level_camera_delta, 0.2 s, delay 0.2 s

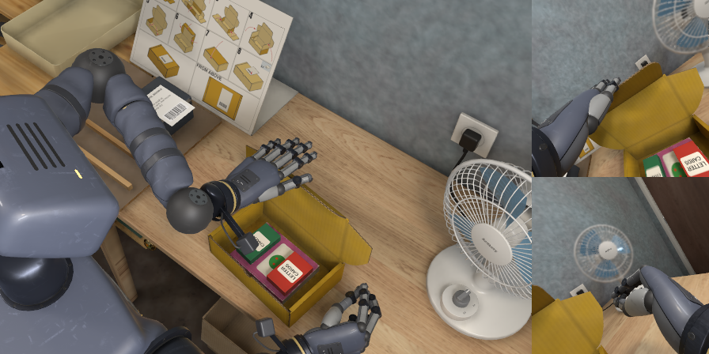R 173 969 470, 44 14 89, 87 -34 -37, 0, tips 15 43 124, 24 51 126, 6 52 125, -10 41 61, -22 41 55. L 29 913 637, 34 89 31, -63 46 -63, 29, tips 55 -104 74, 27 -143 97, 4 -153 102, -18 -145 97, -40 -123 85. Base. Camera 1116, 0 80 60, 100 -1 0

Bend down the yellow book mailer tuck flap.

R526521467472506518500t500502499i500498500m500500500r500500500l500500500 L496544499515499489504t500503505i500500500r500500500 B500500500
